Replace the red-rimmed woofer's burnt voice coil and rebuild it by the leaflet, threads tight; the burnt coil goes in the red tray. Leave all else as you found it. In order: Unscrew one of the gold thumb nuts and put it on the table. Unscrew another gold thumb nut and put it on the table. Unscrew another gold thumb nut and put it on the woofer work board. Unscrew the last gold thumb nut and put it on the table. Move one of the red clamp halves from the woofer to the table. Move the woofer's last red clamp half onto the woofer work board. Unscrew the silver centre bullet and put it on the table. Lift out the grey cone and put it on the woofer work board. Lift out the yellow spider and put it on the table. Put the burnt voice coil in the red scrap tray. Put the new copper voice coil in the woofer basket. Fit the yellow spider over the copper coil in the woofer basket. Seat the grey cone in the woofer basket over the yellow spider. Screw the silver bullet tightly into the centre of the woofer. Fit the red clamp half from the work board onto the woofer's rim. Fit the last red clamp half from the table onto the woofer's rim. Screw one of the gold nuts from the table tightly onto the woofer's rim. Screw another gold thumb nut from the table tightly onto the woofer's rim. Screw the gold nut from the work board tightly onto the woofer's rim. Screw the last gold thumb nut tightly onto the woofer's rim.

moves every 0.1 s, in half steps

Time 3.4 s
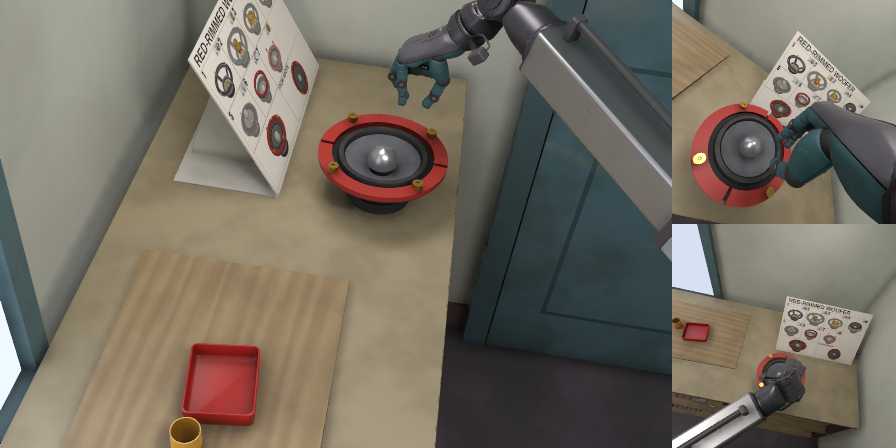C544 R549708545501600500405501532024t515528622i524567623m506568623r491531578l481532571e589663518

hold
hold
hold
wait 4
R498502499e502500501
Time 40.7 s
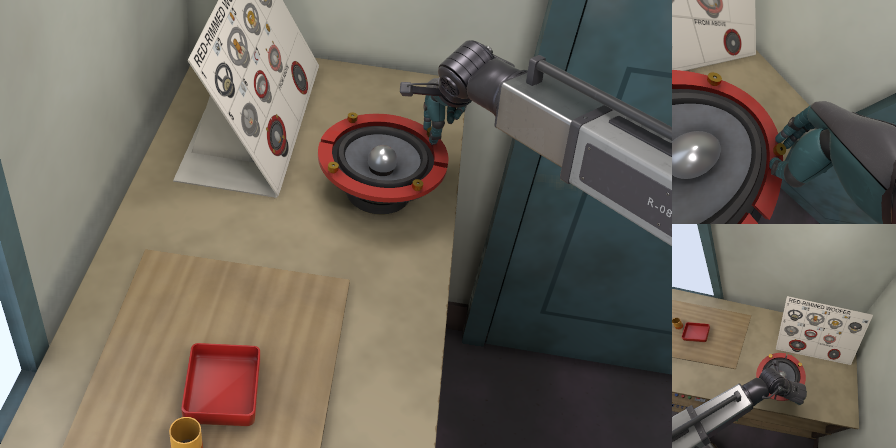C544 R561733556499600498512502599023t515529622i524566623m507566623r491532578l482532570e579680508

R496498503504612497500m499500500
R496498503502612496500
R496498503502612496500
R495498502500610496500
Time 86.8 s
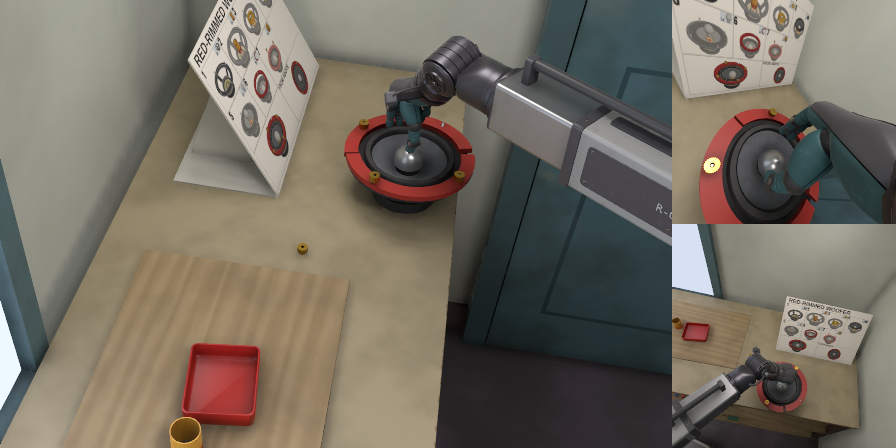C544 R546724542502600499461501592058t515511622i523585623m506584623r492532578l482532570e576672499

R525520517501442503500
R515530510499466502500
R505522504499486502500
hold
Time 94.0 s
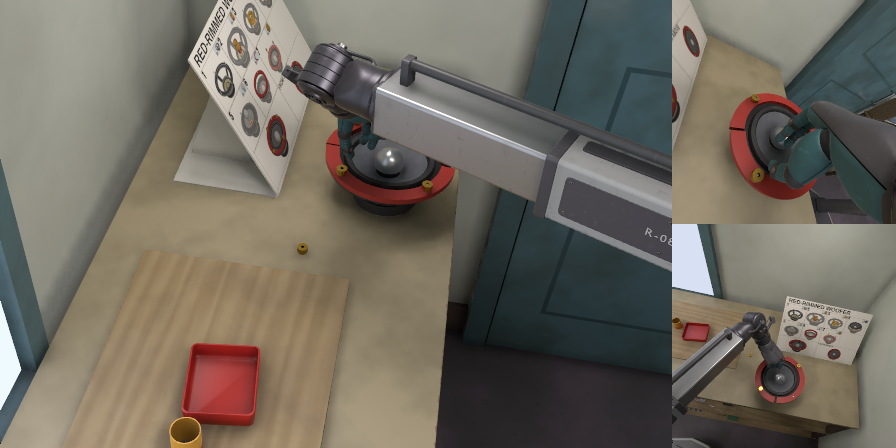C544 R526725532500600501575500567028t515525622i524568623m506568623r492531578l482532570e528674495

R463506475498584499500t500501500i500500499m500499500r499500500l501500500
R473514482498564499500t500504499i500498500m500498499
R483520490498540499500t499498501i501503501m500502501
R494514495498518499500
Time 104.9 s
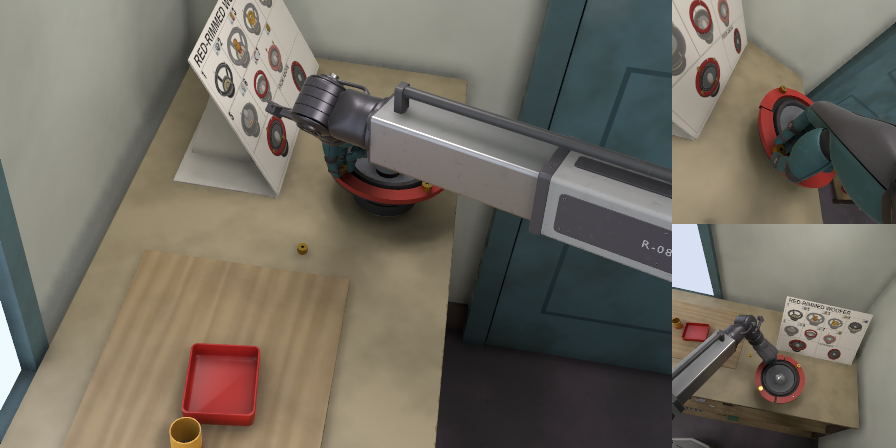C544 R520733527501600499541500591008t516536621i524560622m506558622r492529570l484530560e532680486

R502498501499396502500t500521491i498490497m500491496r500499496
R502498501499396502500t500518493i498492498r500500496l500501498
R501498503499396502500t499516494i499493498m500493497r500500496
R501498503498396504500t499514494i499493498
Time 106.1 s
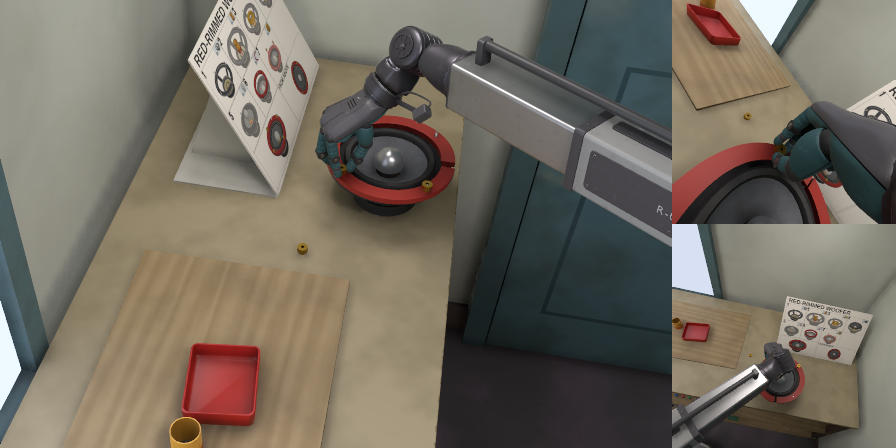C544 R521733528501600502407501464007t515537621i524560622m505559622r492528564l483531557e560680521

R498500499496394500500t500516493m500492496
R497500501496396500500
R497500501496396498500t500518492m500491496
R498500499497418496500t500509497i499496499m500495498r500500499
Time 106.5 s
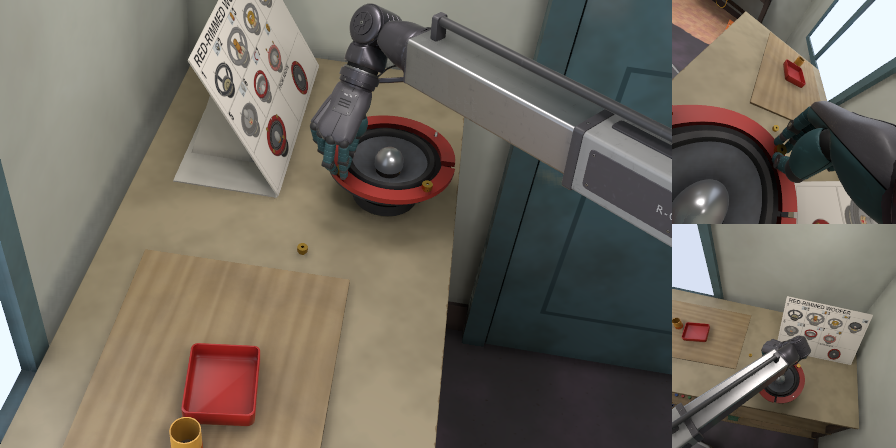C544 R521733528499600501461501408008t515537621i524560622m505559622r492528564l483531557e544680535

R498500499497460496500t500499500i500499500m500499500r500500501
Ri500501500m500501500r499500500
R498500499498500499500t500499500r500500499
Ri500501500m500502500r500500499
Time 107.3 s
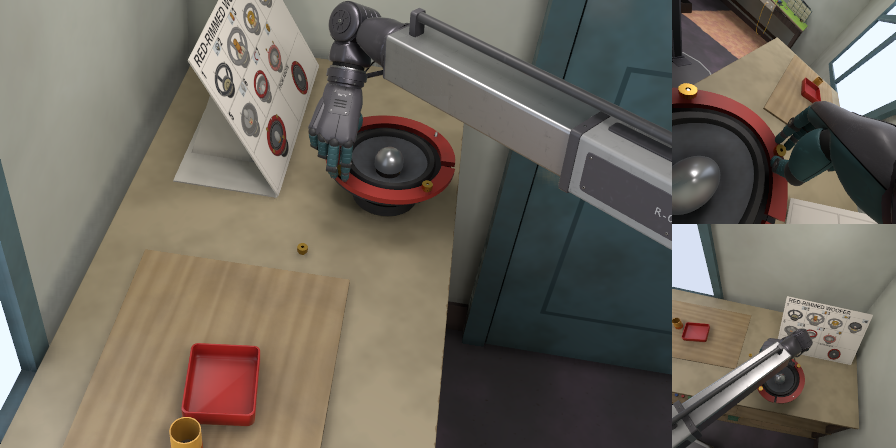C544 R520733528500600500477500403018t515531622i524565623m505564622r492528565l483531557e539680537

Rt500498500i500501500m501502500r500500504l499500502
R500500500500524500500r499502509l499500509
R500498500500566500500m501501500l500500506
R503498499502594501500t500499500i500501500r499502508l500501509
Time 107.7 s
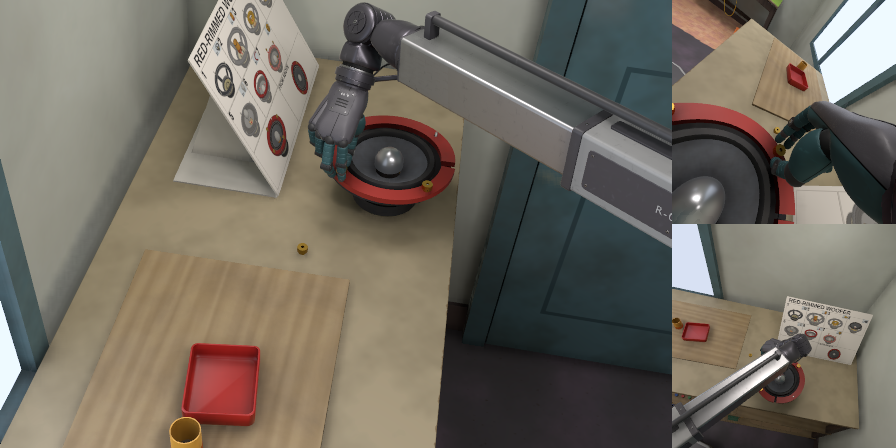C544 R520733528500600500456500410021t515530622i524566623m506566622r492530573l482531563e545680535

R503498499502604501500l500501506
R501498498502606501500r500501503l500501506
R501498498502608501500l500501502
R501498498502606501500l500501502
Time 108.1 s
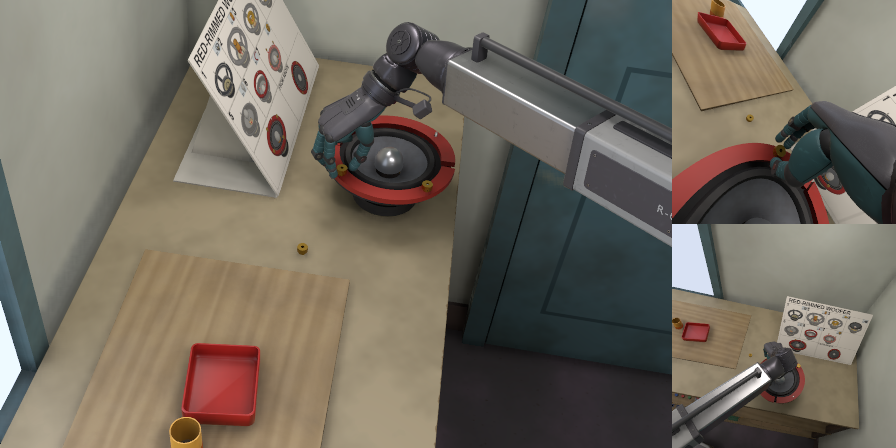C544 R521732528501600499403501477022t515529622i524566623m506566622r492531578l482532569e561679521

R501498498502604501500
R500498500502606501500l500500502
R498498499504606500500
R498498499504604500500
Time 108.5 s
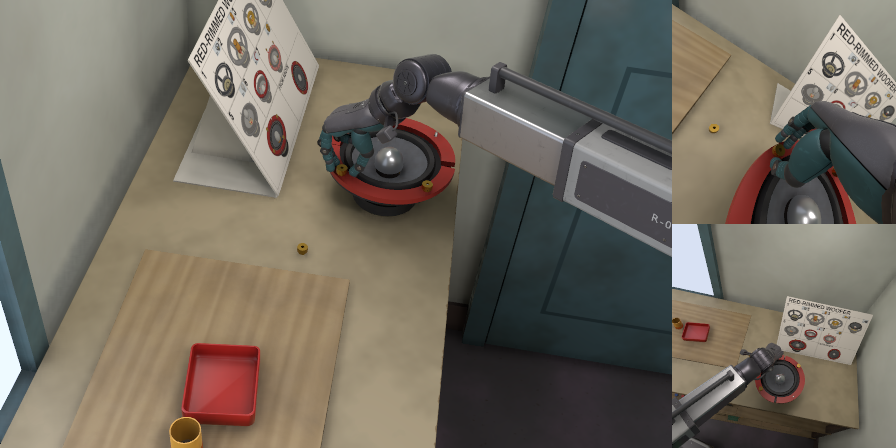C544 R521732527501600499415502553022t515529622i524566623m506566622r492531578l482532570e564679501

R498500499504604500500
R498500499504606500500
R496500500504606500500
R496500500505606498500
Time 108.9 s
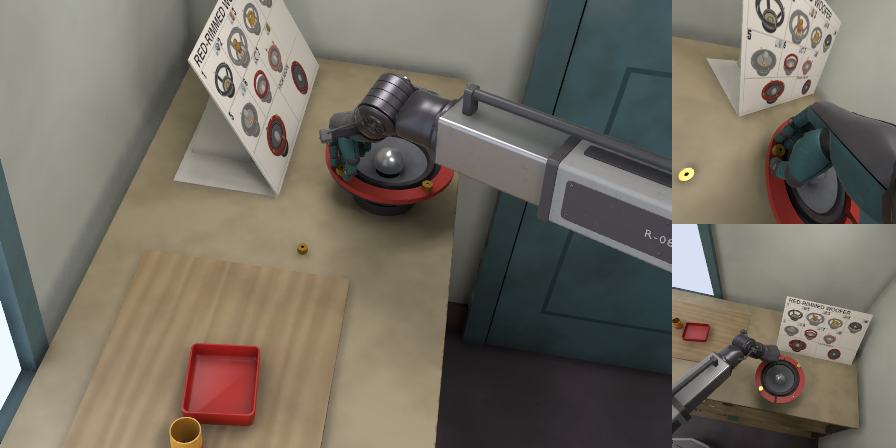C544 R521732527499600499477501597022t515529622i524566623m506566622r492531578l482532570e553679487

R497500501504606497500
R497500501504606497500
R496502503502606496500
R496502503501608498500
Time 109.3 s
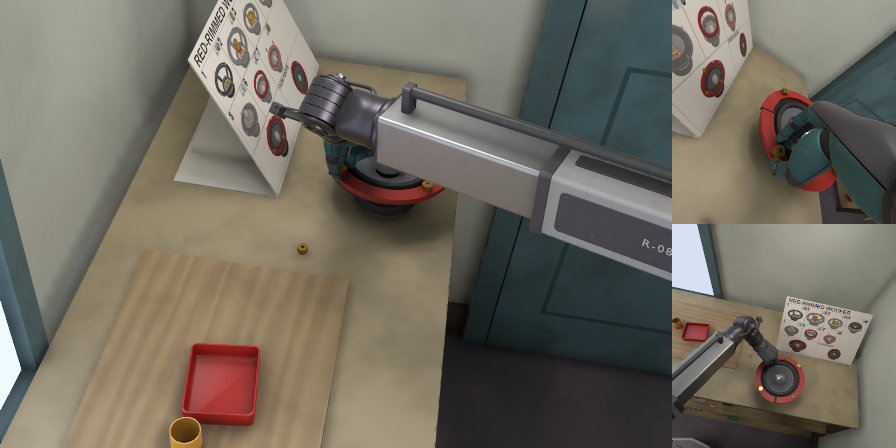C544 R520733527499600500554501584022t515529622i524566623m506566622r492531578l482532570e532680487

R497502501501604498500
R499502502499606497500
R499502502499606497500
R499500502499582497500
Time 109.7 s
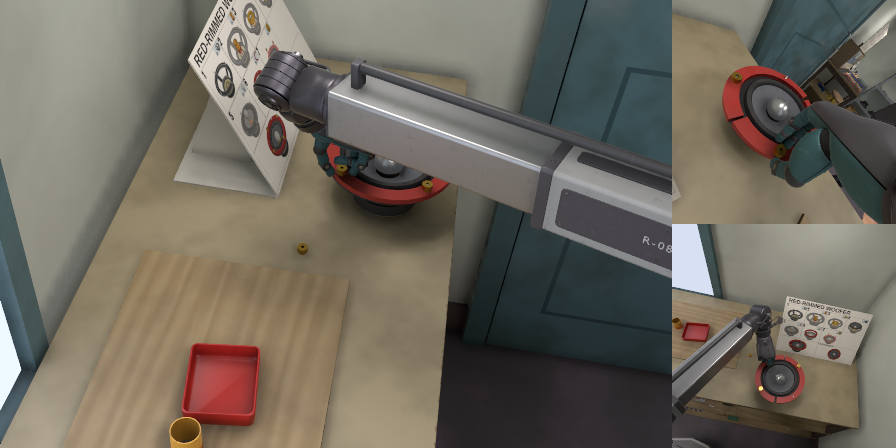C544 R520733527499600501597501523022t515529622i524566623m506566622r492531578l482532570e516680500

R499498502499540497500
hold
hold
hold
R499502502
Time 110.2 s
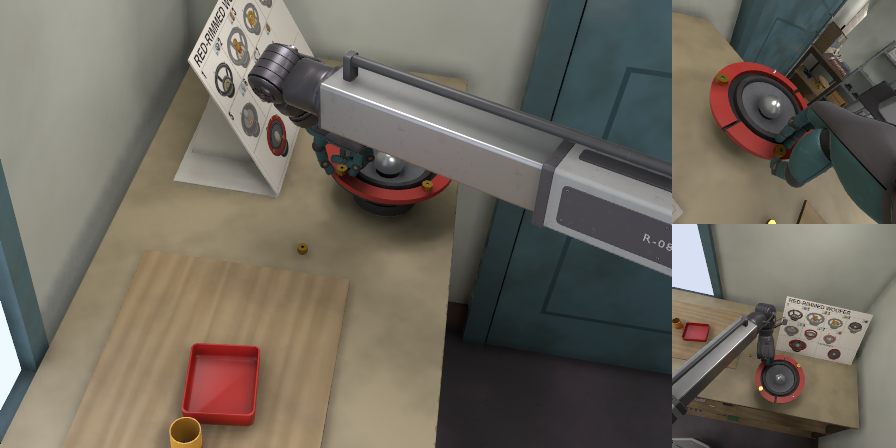C544 R520733527500600500599500513022t515529622i524566623m506566622r492531578l482532570e513680505

Rt500501500
Rt500505500i500497500m500496500
hold
Ri500497500
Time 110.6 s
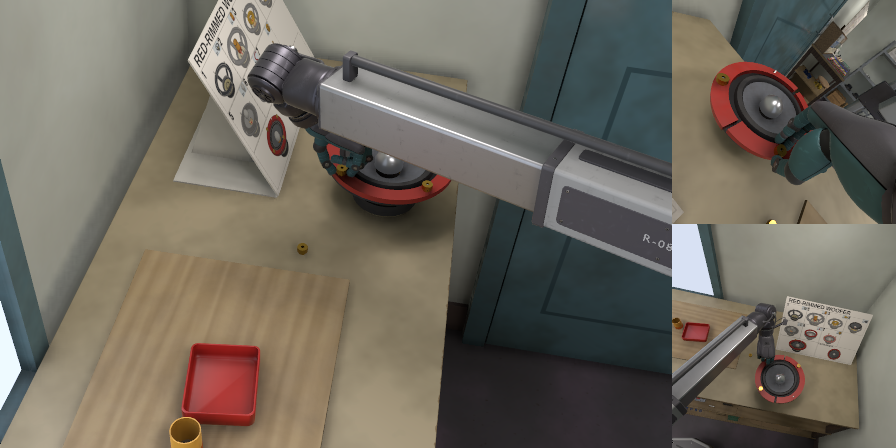C544 R520733528500600500599500513015t515533622i524564623m506563622r492531578l482532570e513681505

Rt500504500i500497500m500496500
Rt500499500i500497500
Ri500497499
Rt501503499i499500500m500499500
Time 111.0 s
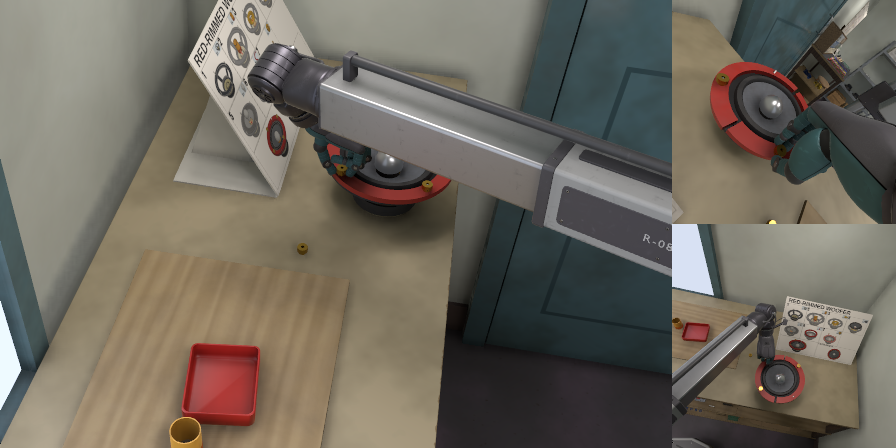C544 R520733528500600500599500513014t515532622i524561622m506561623r492531578l482532570e513681505

Rt501508498i499499500m500497499r500499498l501500499
Rt502513496i499497499m500495498r500499496l501499496
R500500500500492500500t501512496i500496499m500494497l502499496
R500500500500456500500t501512496i500495499m499493497r500499496l502499496
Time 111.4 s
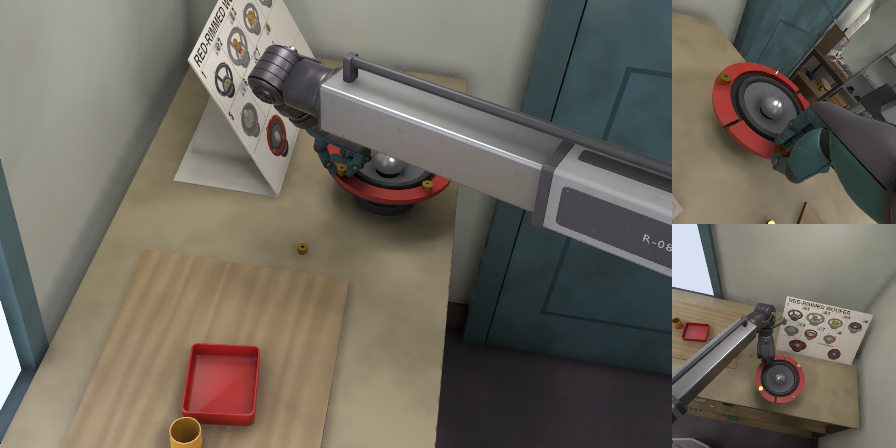C544 R520733528500600500598500521011t515535622i523561622m507561623r492530575l483531567e513681504

R502500501498418499500t500507498i500497500m499495498r500499496l502500496
R503500499498400499500t500507497r500499496l501499496
R502498501500396500500t499509497i499497499r500499496l501499496
R502498501502396501500t499511496i499496499r500499496l500499496
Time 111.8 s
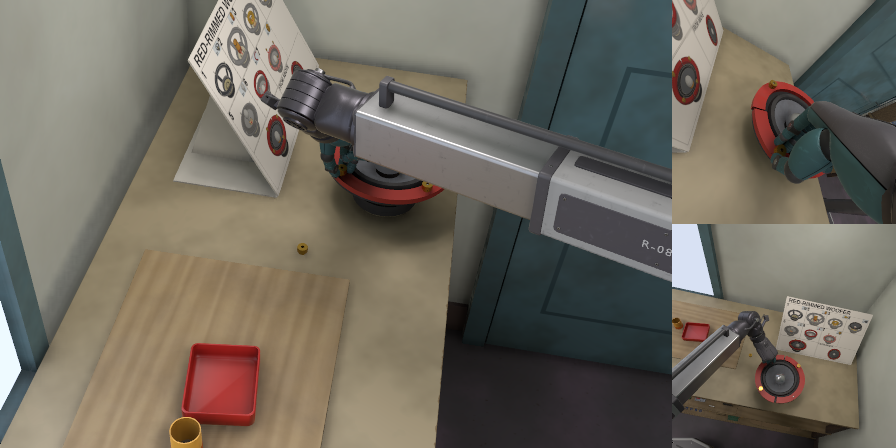C544 R520733527501600499558500581010t516535622i523560622m506559622r492529571l484530562e525680490

R502498501499396502500m500496498r500499496
R502498501499396502500r500499496
R502498501501394503500r500499496l500501498
R502498501499394502500t498511496r500500496
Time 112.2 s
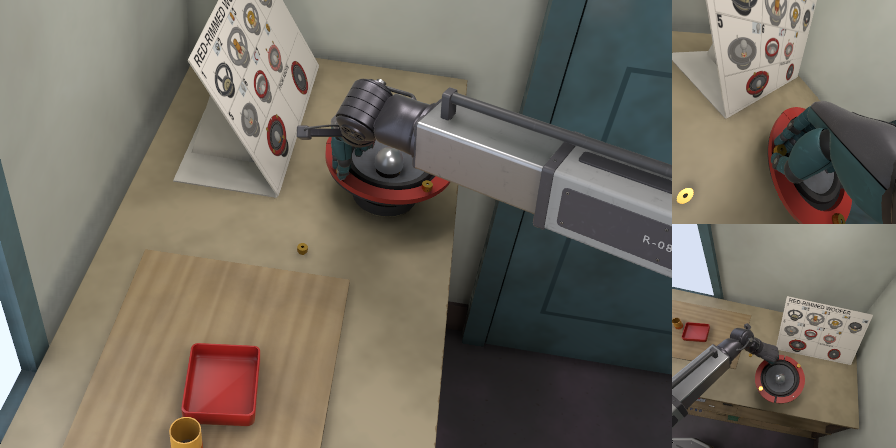C544 R520733527501600499484501599009t516536621i523561622m505559622r492528567l483530558e545680485

R502498501499394502500
R501500503499394502500
R501500503498394504500t498509497i499495499r500500497l501501500
R501498503498394504500
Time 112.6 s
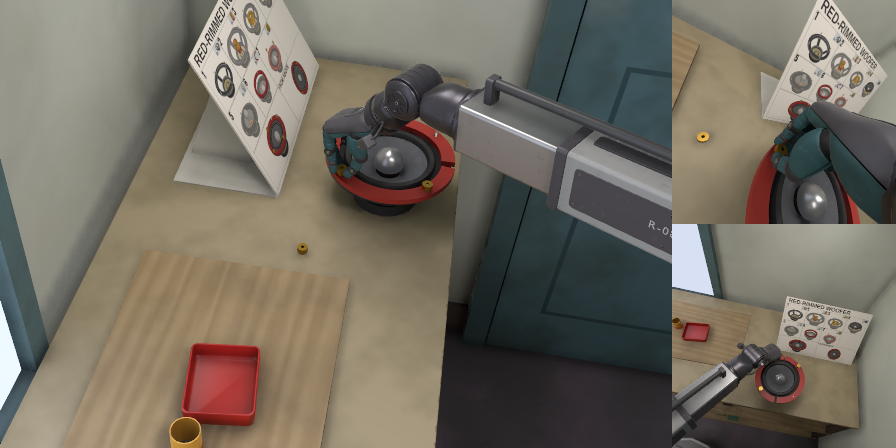C544 R521733527502600500424501565009t516536621i524561623m505560622r492528565l483531557e561679494

R499498502496396503500
R498500504496394503500
R498500504496394503500
R499500502496394503500
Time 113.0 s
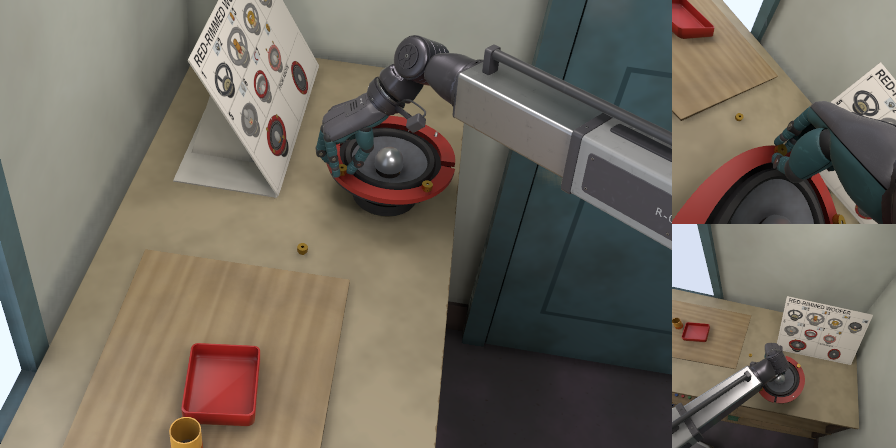C544 R521733528501600501401501483009t515536622i523560622m505560622r492528564l483531556e564680513

R496500503496394500500
R496500503496394500500
R499500502496396500500
R497500501496396498500
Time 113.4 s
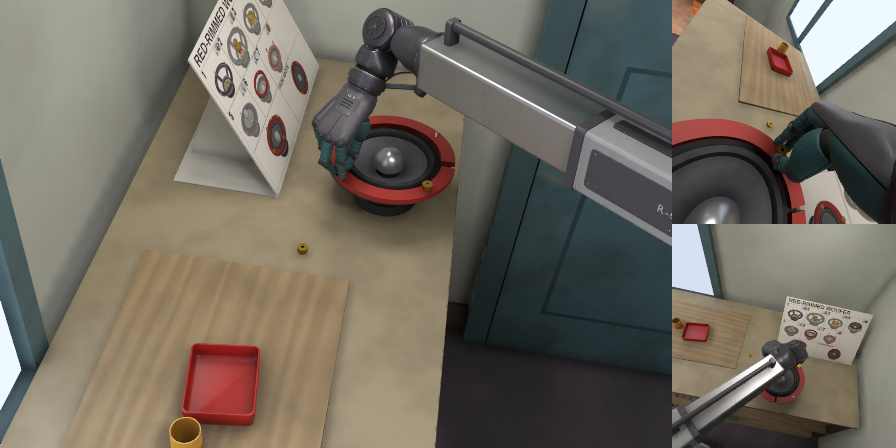C544 R521733528500600501435501424009t515536622i523560622m505560622r492528564l483531556e552680531

R496500503496402498500
R497494501496438498500
R497490501
R498492499499496497500
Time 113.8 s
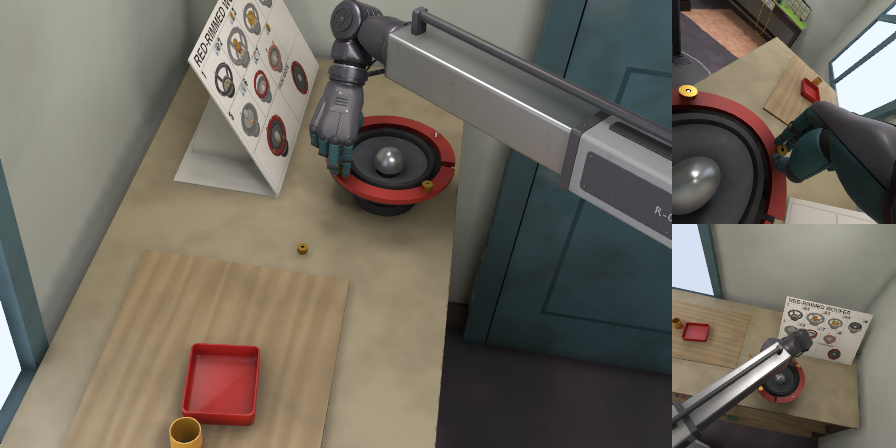C544 R520732528500600500477500403009t515536622i523560622m505560622r492528564l483531556e540680536

Rt499509497i499497499m501496499
hold
hold
Rt499507498i500498500m500496499l500500501
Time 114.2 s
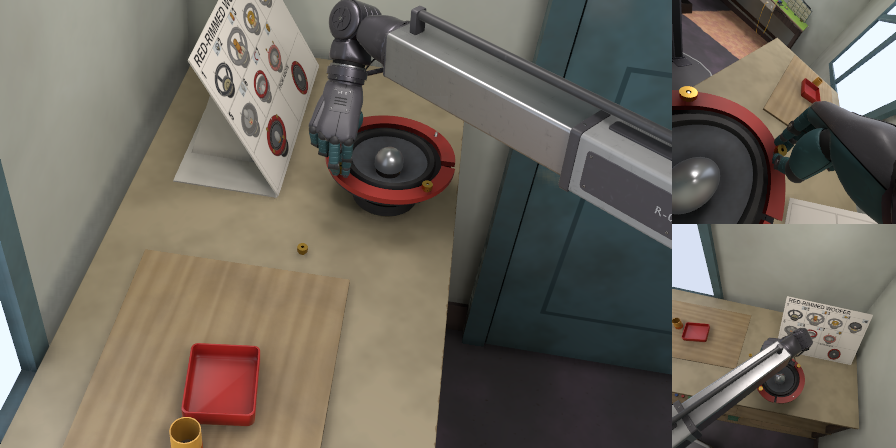C544 R520732528500600500477500403010t514536622i523560622m506561623r492528564l483531556e539679536

R500496500500504500500t499506498m500497499r499501499
R500488500500518500500i500499500l500500502
R501478494500532500500t499505498r499501500
R511472468500538500500t500505498r500501500l501500503
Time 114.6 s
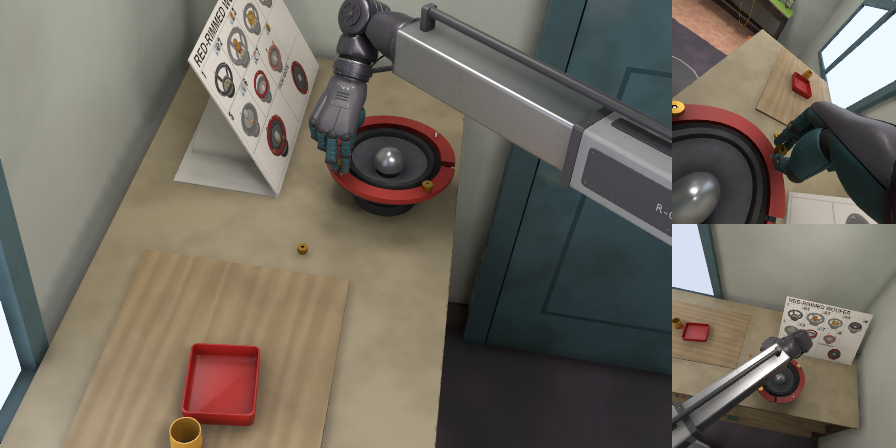C544 R521728527501600500462500408010t513535622i524560622m506561623r492529565l483531557e542677535

R522472435500544500500m500496498r500500501l501500503
R530482419500562500500
R534494416502578501500
R536498417502586501500t501507498i499498500r500500498
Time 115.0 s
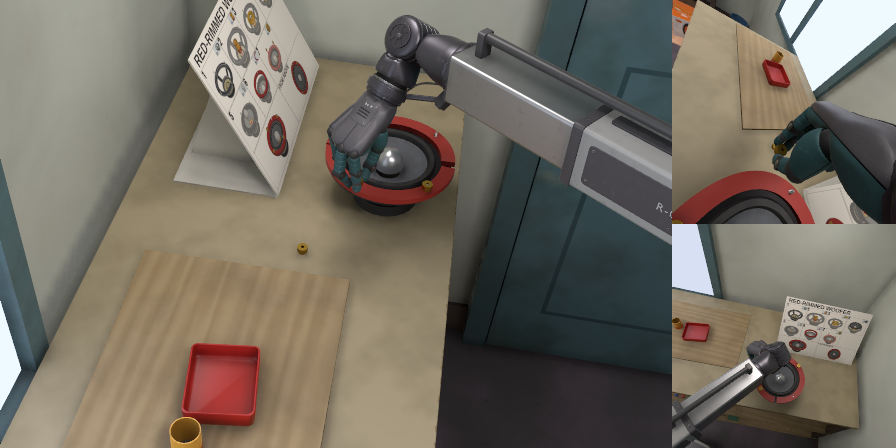C544 R526725512501600500428501431010t514535622i524560622m506561623r492529567l483531559e560673514

R536500417499588502500l501500500
R536512422499586502500
R535528428502580501500t500506498
R526552450502558501500
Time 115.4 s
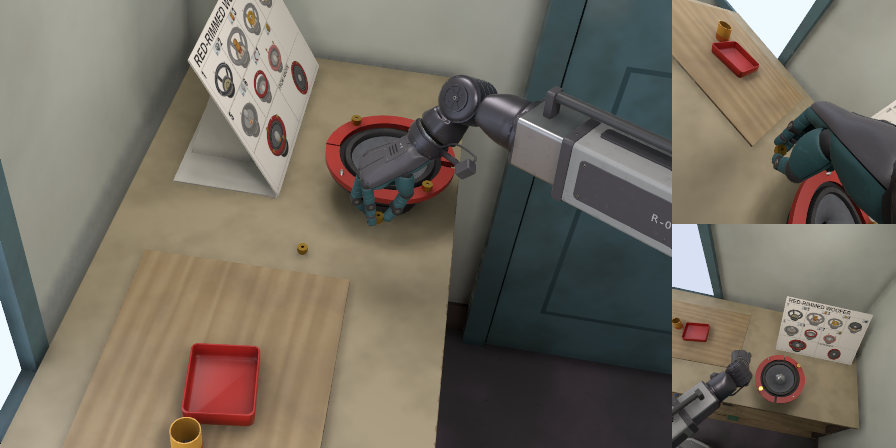C544 R534728495500600499401500489010t514535622i523560622m506561623r492529566l483531558e579675484

R515572474502530501500
R505586489501512498500
R501584498
R497574501500500500500
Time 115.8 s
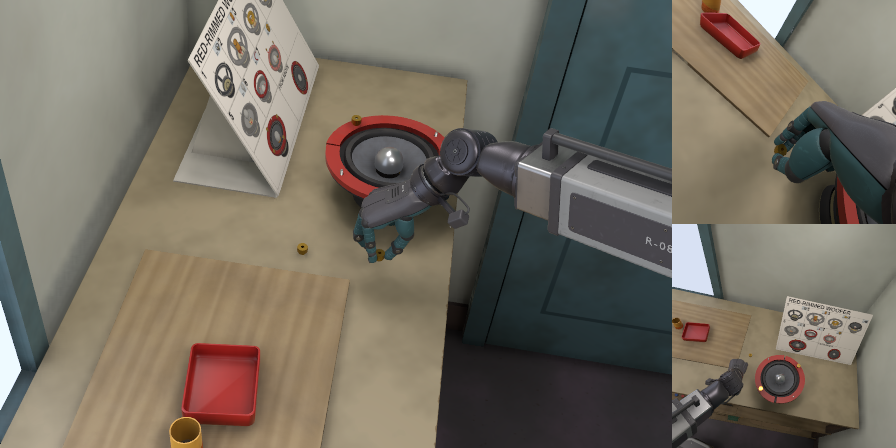C544 R536745491501600500400501503010t514535622i523560622m506561623r492529566l483531558e581689477

R499560502
R500542500
R500526500
R499520502
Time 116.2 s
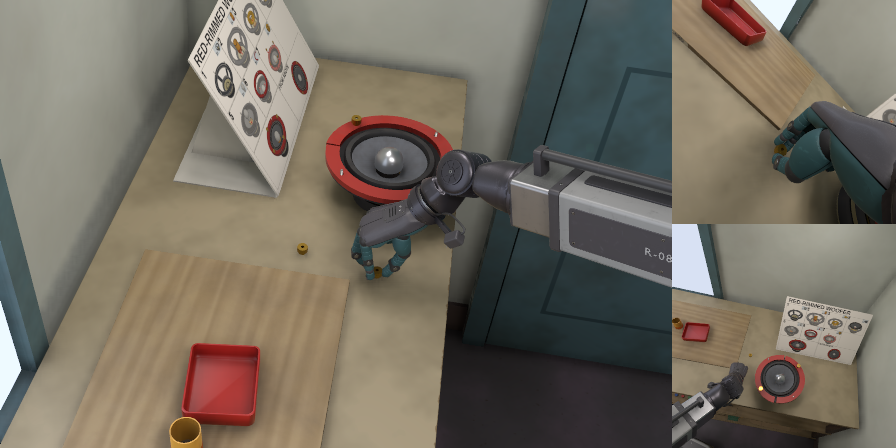C544 R536755491500600500400500503010t514535622i523560622m506561623r492529566l483531558e581697477

R499518502t500504499m500497499
Rt500501500i500499500m500499500r500500499
R498504499t500499500i500501500m500501500r500500501
Rr499500500
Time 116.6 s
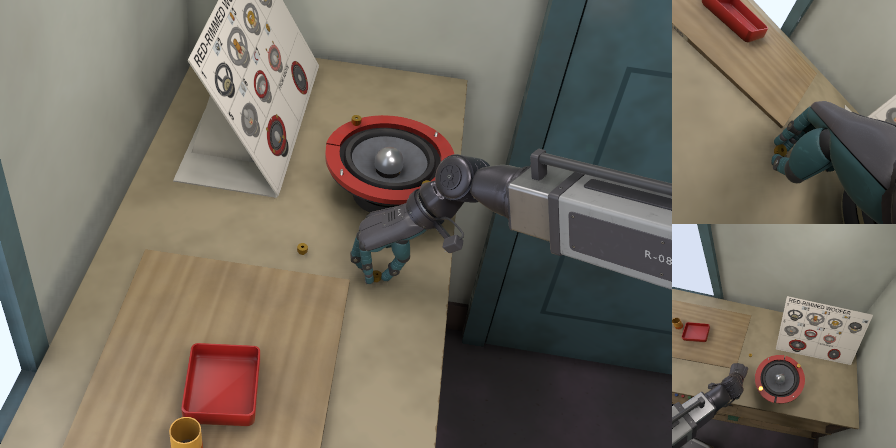C544 R536757491500600500400500503012t514534622i524561623m506561623r492529566l483531558e581699477

Ri500501500r500500499
Rt500499500i500502501m500501500r500500499
R499500502t500497500i500504501m500503500
Rt500493500i500506500m500507500r500500503l500500502
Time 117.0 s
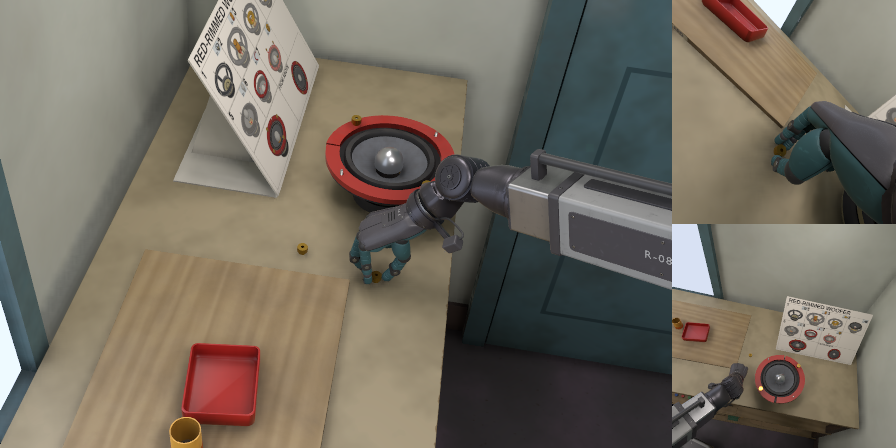C544 R536757491500600500400500503017t514532622i524564623m506564623r493529567l483531558e581699477

Rt500495500i500505500m500505500r499500505l499500502
Rt501497500m500502500r499500506l499501508
Rr499502508
Ri500500499l499501507
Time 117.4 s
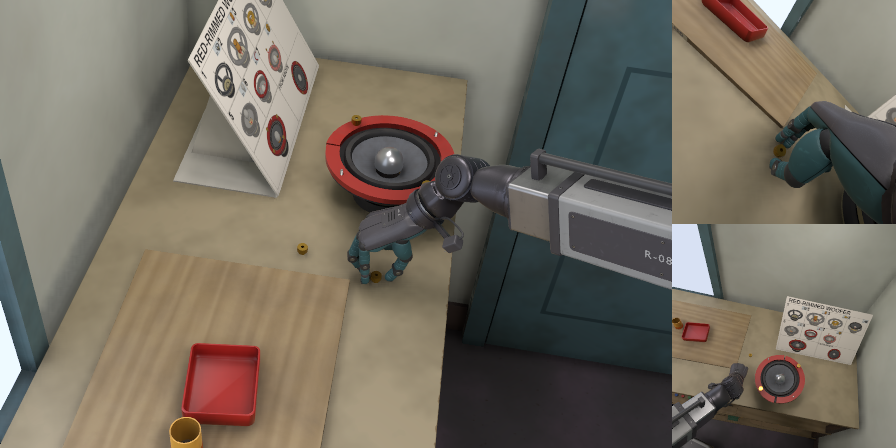C544 R536757491500600500400500503025t515528622i524568624m506568623r492529573l482532565e581699477

Rr500501503l500500503
Rr500501502l500501504
hold
hold
hold
Rl500500501
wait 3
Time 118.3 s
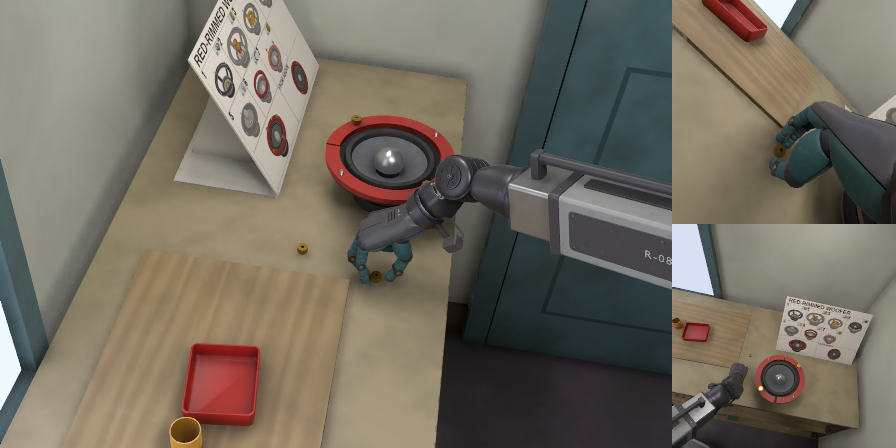C544 R536757491500600500400500503024t515528622i524568623m506567623r491531578l482532570e581699477

R499474502
R499446502
R499424502
R499412502
